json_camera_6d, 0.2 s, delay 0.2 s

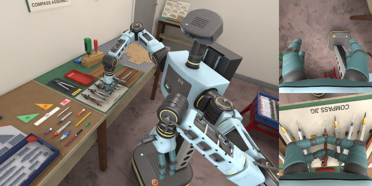R -203 -17 1115, -11 78 62, -53 48 -70, 0, tips 19 -7 108, 19 7 108, -19 8 109, -19 -7 109. L 60 213 559, -12 77 62, -39 -61 69, 112, tips 19 66 131, 19 -66 131, -19 -66 131, -19 66 131. Base. Camera 731, 11 -77 -62
{"right": {"position": [-0.203, -0.017, 1.115], "rotation": [0.842, 0.406, -0.355, -0.527, 0.483, -0.699], "gripper": 0.000, "thumb": [0.019, -0.007, 0.108], "index": [0.019, 0.007, 0.108], "middle": [-0.019, 0.008, 0.109], "ring": [-0.019, -0.007, 0.109]}, "left": {"position": [0.060, 0.213, 0.559], "rotation": [-0.912, 0.164, -0.376, -0.393, -0.612, 0.687], "gripper": 0.112, "thumb": [0.019, 0.066, 0.131], "index": [0.019, -0.066, 0.131], "middle": [-0.019, -0.066, 0.131], "ring": [-0.019, 0.066, 0.131]}, "base": [0.000, 0.000, 0.000]}

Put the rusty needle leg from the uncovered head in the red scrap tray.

{"right": {"position": [-0.205, -0.020, 1.115], "rotation": [0.843, 0.405, -0.355, -0.527, 0.485, -0.698], "gripper": 0.000, "thumb": [0.019, -0.004, 0.106], "index": [0.019, 0.004, 0.106], "middle": [-0.019, 0.003, 0.105], "ring": [-0.019, -0.002, 0.105]}, "left": {"position": [0.060, 0.213, 0.559], "rotation": [-0.912, 0.163, -0.376, -0.393, -0.611, 0.688], "gripper": 0.112, "thumb": [0.019, 0.066, 0.131], "index": [0.019, -0.066, 0.131], "middle": [-0.019, -0.066, 0.131], "ring": [-0.019, 0.066, 0.131]}, "base": [0.000, 0.000, 0.000]}
